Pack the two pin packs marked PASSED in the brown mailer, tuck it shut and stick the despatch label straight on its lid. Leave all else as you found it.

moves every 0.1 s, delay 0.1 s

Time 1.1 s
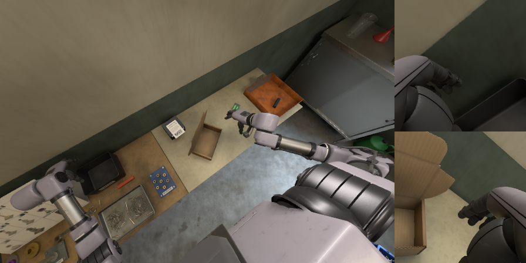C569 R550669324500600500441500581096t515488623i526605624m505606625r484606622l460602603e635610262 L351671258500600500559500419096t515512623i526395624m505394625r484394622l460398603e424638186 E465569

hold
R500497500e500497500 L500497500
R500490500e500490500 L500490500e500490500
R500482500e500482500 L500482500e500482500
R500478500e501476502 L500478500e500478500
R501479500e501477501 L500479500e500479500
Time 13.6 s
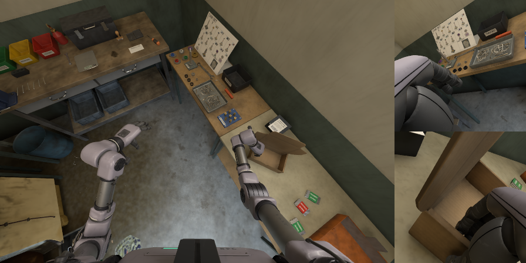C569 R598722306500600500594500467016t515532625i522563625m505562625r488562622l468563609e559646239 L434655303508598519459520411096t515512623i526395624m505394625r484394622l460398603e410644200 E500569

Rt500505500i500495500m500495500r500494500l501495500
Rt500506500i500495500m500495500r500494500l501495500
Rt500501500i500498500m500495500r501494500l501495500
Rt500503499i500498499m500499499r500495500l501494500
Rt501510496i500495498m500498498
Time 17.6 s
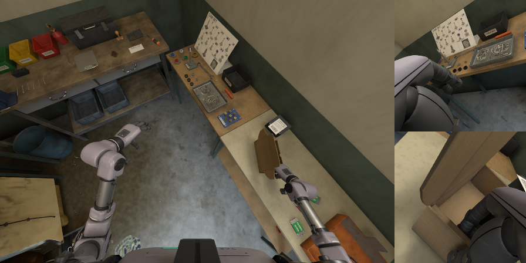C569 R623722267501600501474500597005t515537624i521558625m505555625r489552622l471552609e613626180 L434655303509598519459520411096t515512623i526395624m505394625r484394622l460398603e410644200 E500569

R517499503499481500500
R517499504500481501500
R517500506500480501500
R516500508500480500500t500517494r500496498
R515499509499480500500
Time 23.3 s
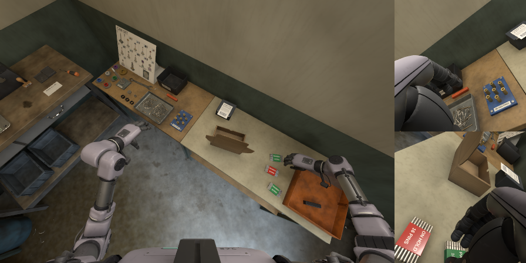C569 R636706273500600500416500555020t515529624i522564625m505564625r488565622l468566609e625617202 L430658303509598519458520411096t515512623i526395624m505394625r484394622l460398603e406647199 E500569

R495503487500484500500t500492500i501508500m500508500r499508500l498507500
R494503485500482500500t500490500i501510500m500510500r499510500l498509500
R494503484500481500500t500489500i501511500m500511500r499511500l498510500
R494504484500481500500t500489500i501510500m500510500r499510500l498510500
R494504484499481500500t500490500i501510500m500510500r499510500l498509500
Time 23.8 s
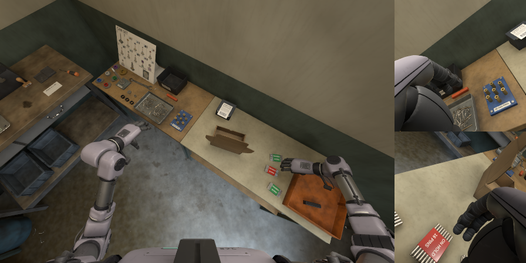C569 R633708266500600501404500527046t515517624i523577626m505578625r486578622l465578610e624618202 L430658303509598519458520411096t515512623i526395624m505394625r484394622l460398603e406647199 E500569

R494503484499481500500m500506500l499506500
R494503485500482500500r500503500
R494503484500482500500
R493504484499481500500
R493504484499481500500
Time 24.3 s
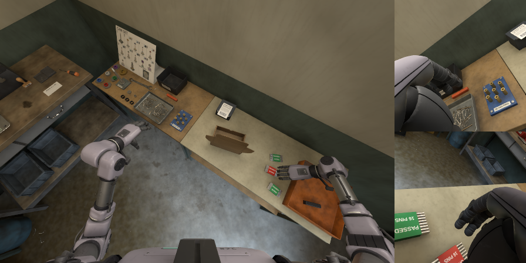C569 R630710257500600501400500492061t515509624i524585626m505585625r486585622l464586610e622621202 L430658303509598519458520411096t515512623i526395624m505394625r484394622l460398603e406648199 E500569

R493503485500481500500
R494503484500481500500
R494503484500481500500
R494503485499482500500
R494503485499482500500
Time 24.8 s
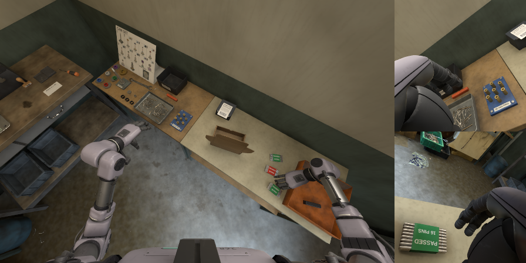C569 R627712249500600501410500457062t515509624i524585626m505585625r486585622l464586610e620623199 L430658303509598519458520411096t515512623i526395624m505394625r484394622l460398603e406648199 E500569

R494504485500481500500
R494504484500481500500
R494503484500482500500
R494503487500484500500
R496502489499488500500
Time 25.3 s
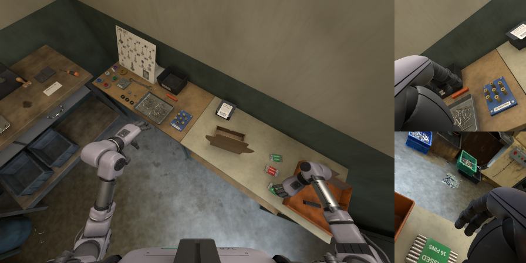C569 R623713240500600500429500430062t515509624i524585626m505585625r486585622l464586610e617626194 L430658303509598519458520411096t515512623i526395624m505394625r484394622l460398603e406648199 E500569

R498501494499493500500
hold
hold
hold
R499510501
R498520501
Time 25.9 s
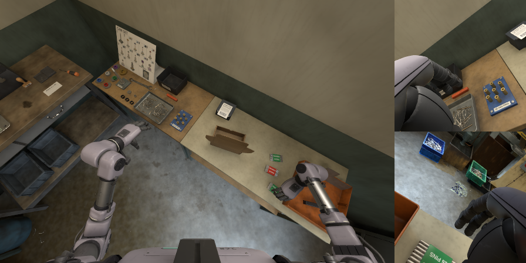C569 R623714238500600500436500423062t515509624i524585626m505585625r486585622l464586610e614629193 L430658303509598519458520411096t515512623i526395624m505394625r484394622l460398603e406647199 E500569

R497526501500501500500
R498528501
R498526500
R498522500
R500516500
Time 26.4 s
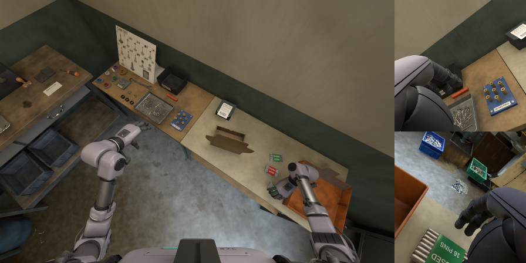C569 R622727239499600499435499424062t515509624i524585626m505585625r486585622l464586610e605638199 L430658303508598519458520411096t515512623i526395624m505394625r484394622l460398603e406648199 E500569

R501511501
R500506500
hold
hold
R500500500
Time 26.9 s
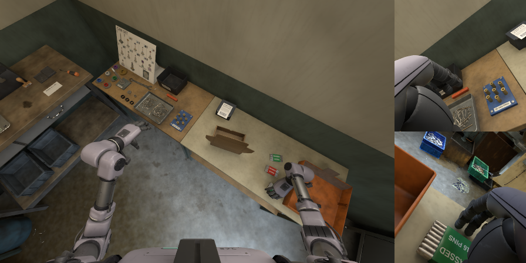C569 R622732239500600500435499424062t515509624i524585626m505585625r486585622l464586610e602641202 L430658303509598519458520411096t515512623i526395624m505394625r484394622l460398603e406648199 E500569

Rt500503500i500499500m500498500r500498500l500499500
Rt500506500i500495500m500495500r500495500l501496500
Rm500495500l501496500
Rt500505500i500495500m500495500r500495500l501496500
Rt500504500i500495500m500495500r500495500l501496500
Rt500499500i500495500m500495500r500495500l501496500
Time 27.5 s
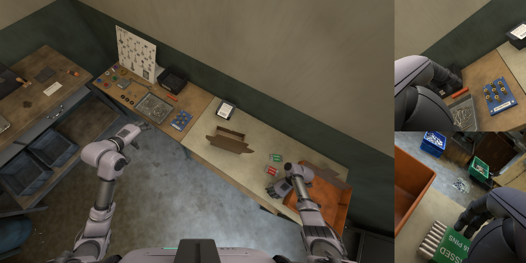C569 R622732239500600500435500424051t515514624i524580626m505580625r486580622l465581610e602641202 L430658303509598519458520411096t515512623i526395624m505394625r484394622l460398603e406647199 E500569

Ri500495500m500495500r500495500l501496500
Ri499495500m500499500r500495500l501496500
Ri499494500m500501500r500495500l501496500
Rt500507499i500497499m500498499r500499500l501495500
Rt501522497i499492498m500494499r500497499l501495500
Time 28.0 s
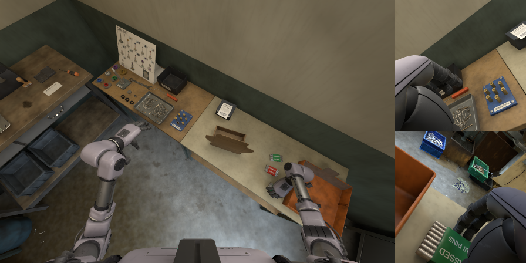C569 R622732239500600500435500424048t515512624i523573626m505576625r487573622l466574610e602641202 L430658303509598519458520411096t515512623i526395624m505394625r484394622l460398603e406647199 E500569

Rt502535492i499486496m500491498r500496499
R500498500t503536490i499482495m500491497r500495499
R500488500t503537489i498480495m500489497
R501476501m500488497r500494499l500498500
R502466508500502500500
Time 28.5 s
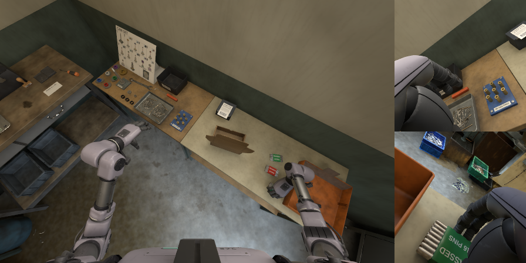C569 R621730239500600500435500424043t515516624i523573625m505574625r487574622l467569610e603640201 L430658303509598519458520411096t515512623i526395624m505394625r484394622l460398603e406647199 E500569

R501462518500504500500
R501469534500506500500
R501480547500509501500
R499486556500511501500
R500488558500511500500
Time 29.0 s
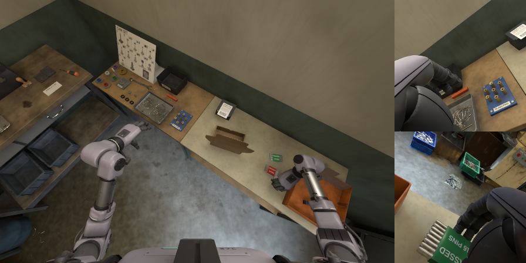C569 R622715252500600500428500430043t515516624i523574625m505574625r487574622l468568610e610634204 L430659303509598519458520411096t515512623i526395624m505394625r484394622l460398603e406647200 E500569

R500490555500511500500
R497490555501511500500
R489490555501512499500
R481491552500512499500
R472493548500513499500
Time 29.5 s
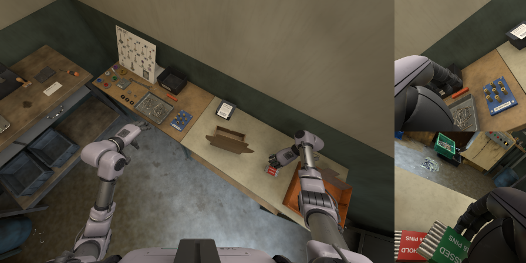C569 R620709281499600500415500447043t515516624i523574625m505574625r487574622l468568610e601636233 L430658303508598519458521411096t515512623i526395624m505394625r484394622l460398603e406648199 E500569

R465494544500513499500
R460496537500513500500
R455498532501513500500
R451499528501512500500
R449500523500512500500
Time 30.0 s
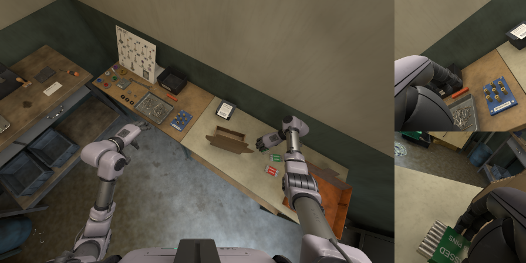C569 R601707304500600500405500469043t515516624i523574625m505574625r487574622l468568610e590636246 L430658303508598519458520411096t515512623i526395624m505394625r484394622l460398603e406648199 E500569

R448501520500511500500
R447501517500511500500
R446501515501510501500
R448501514501510501500
R454502512500509500500
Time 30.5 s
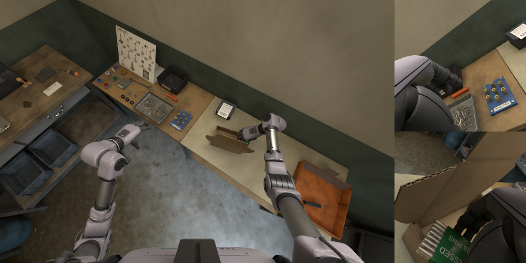C569 R572708314500600500401500489043t515516624i523574625m505574625r487574622l468568610e575642246 L430658303508598519458520411096t515512623i526395624m505394625r484394622l460398603e406648200 E500569

R464501509500507500500
R480500505
R493499502
hold
hold
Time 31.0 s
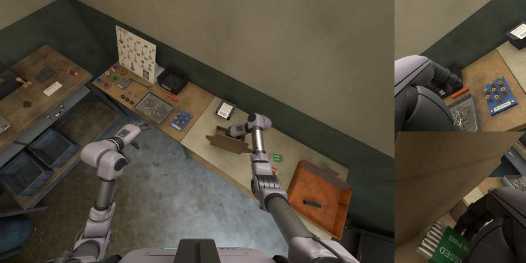C569 R557709318500600499400500499043t515516624i523574625m505574625r487574622l468568610e565645246 L430658303509598519458520411096t515512623i526395624m505394625r484394622l460398603e406647199 E500569

R501510500
R501522500
R500531500
R500535501
R500534501
